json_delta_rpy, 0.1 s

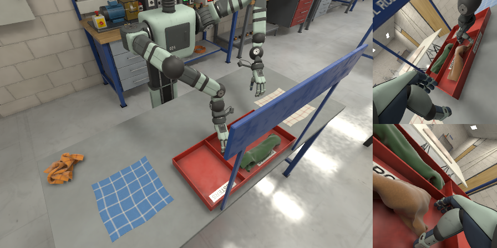R 578 -39 20, 0 0 -100, 95 -32 0, 80, tips 12 -7 104, 18 85 105, 3 86 105, -11 86 102. L 470 267 142, 5 -10 -99, -93 36 -8, 53, tips 12 -7 104, 17 -72 105, 3 -72 105, -11 -72 102. Base. Camera 963 -514 770, -58 39 -72, 57 82 -1

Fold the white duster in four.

{"right": {"grip": 0.97, "thumb": {"thumb_x": 0.0, "thumb_y": 1.0, "thumb_z": -0.2}, "index": {"index_x": 0.1, "index_y": -2.4, "index_z": 0.0}, "middle": {"middle_x": 0.0, "middle_y": -2.2, "middle_z": 0.0}, "ring": {"ring_x": 0.0, "ring_y": -1.2, "ring_z": 0.0}}, "left": {"grip": 0.66}}
